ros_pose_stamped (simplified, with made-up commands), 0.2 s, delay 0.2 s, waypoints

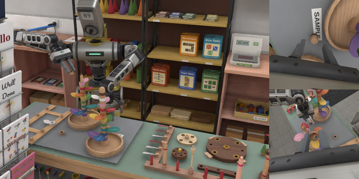R 466 -87 1193, 48 55 -69, 76 -65 0, 26. L 577 116 942, 0 0 -100, 79 -62 0, 50. Base. Camera 2018 259 1800, -91 0 -42, 0 100 0
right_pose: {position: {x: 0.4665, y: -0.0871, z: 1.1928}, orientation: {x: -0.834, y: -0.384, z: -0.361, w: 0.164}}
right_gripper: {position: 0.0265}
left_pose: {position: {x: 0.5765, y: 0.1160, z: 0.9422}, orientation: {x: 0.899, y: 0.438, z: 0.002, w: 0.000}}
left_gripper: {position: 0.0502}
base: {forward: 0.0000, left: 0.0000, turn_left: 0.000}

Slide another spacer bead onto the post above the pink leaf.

right_pose: {position: {x: 0.4563, y: -0.0801, z: 1.2028}, orientation: {x: -0.827, y: -0.398, z: -0.358, w: 0.170}}
right_gripper: {position: 0.0000}
left_pose: {position: {x: 0.5770, y: 0.1156, z: 0.9419}, orientation: {x: 0.899, y: 0.438, z: 0.002, w: 0.000}}
base: {forward: -0.0005, left: 0.0000, turn_left: 0.000}
